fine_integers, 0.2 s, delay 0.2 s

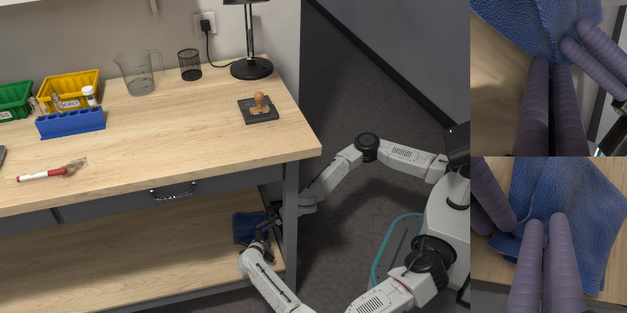R 718 197 276, 68 41 -61, 52 32 79, 9. L 686 230 262, 28 -82 -50, 17 -47 87, 8. Camera 97 1111 1605, 48 -61 -64, -83 -56 -9
71843,19680,27576,12179,21695,10627,939,68634,22995,26176,20708,3506,2008,821

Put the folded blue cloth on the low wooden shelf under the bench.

72499,19100,27835,13644,21843,12114,2850,68672,22847,26145,20694,3495,2006,0
